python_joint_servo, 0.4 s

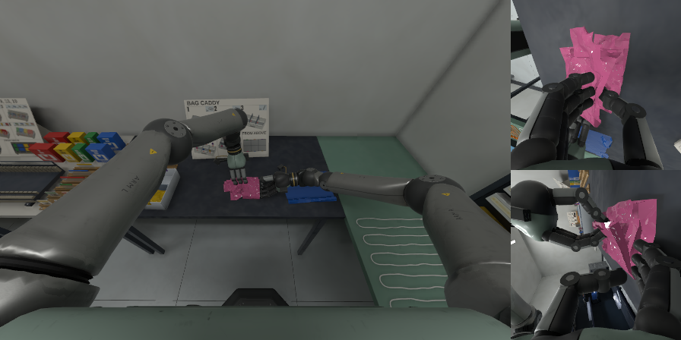R joints 67 35 -111 73 10 46 -117, 573 -2 832, 0 98 -21, 1 -21 -98, 18, tips 0 27 111, 23 63 147, 0 63 147, -23 63 147. L joints 89 -4 -129 36 -70 46 -45, 615 65 808, -26 -13 -96, 96 1 -27, 0, tips 0 10 145, 23 -11 147, 0 -8 146, -23 -10 147. Torso joints 708. Base. Head 0 49. Camera 134 -1 1432, 66 0 -76, 0 -100 0
right.servo_j([1.166, 0.614, -1.930, 1.277, 0.170, 0.805, -2.051])
right.gripper.move(0.018)
right.move_thumb(0.000, 0.027, 0.111)
right.move_index(0.023, 0.063, 0.147)
right.move_middle(0.000, 0.063, 0.147)
right.move_ring(-0.023, 0.063, 0.147)
left.servo_j([1.547, -0.067, -2.257, 0.629, -1.214, 0.801, -0.785])
left.gripper.move(0.000)
left.move_thumb(0.000, 0.010, 0.145)
left.move_index(0.023, -0.011, 0.147)
left.move_middle(0.000, -0.008, 0.146)
left.move_ring(-0.023, -0.010, 0.147)
torso.move(0.708)
base.move(0.000, 0.000, 0.000)
head.move(0.000, 0.852)

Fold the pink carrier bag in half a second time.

right.servo_j([1.163, 0.613, -1.930, 1.275, 0.169, 0.806, -2.049])
right.gripper.move(0.021)
right.move_index(0.023, 0.066, 0.147)
right.move_middle(0.000, 0.065, 0.147)
right.move_ring(-0.023, 0.066, 0.146)
left.servo_j([1.490, -0.148, -2.424, 0.486, -1.127, 0.952, -0.765])
left.move_thumb(0.000, 0.008, 0.144)
left.move_index(0.023, -0.011, 0.146)
left.move_middle(0.000, -0.003, 0.145)
